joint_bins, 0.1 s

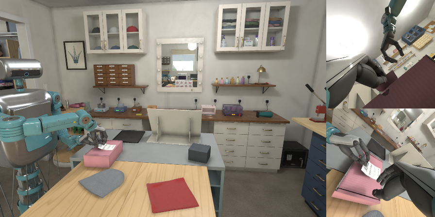R joints 90 25 -87 79 99 -53 -23, 544 -23 141, 1 3 -100, 30 95 3, 24, tips 15 27 125, 21 66 125, 4 66 125. L joints 1 14 -38 112 -91 -30 92, 483 66 104, 90 -15 -41, -40 7 -91, 0, tips 16 -40 123, 21 -51 125, 5 -50 124. Torso joints 346. Base. Camera 1056 -974 585, -13 97 -22, 99 14 -1

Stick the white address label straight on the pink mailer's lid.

128 128 128 128 128 128 128 62 128 128 128 128 128 128 128 128 128 128 130 127 126 124 128 134 0 128 128 128 128 128 128 128 128 128 128 128 128 128
